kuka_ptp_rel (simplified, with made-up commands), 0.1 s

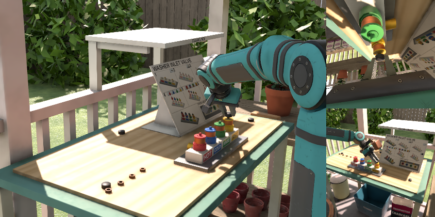R joints 16 -3 108 -39 48 64, 670 -285 123, 34 -59 -73, 87 50 1, 23. Base. Camera -385 609 517, 83 -49 -27, -51 -86 2

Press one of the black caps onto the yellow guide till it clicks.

PTP_REL {A1 -0.01, A2 -0.06, A3 -0.47, A4 0.28, A5 0.43, A6 -0.43}
GRIP(16.9)
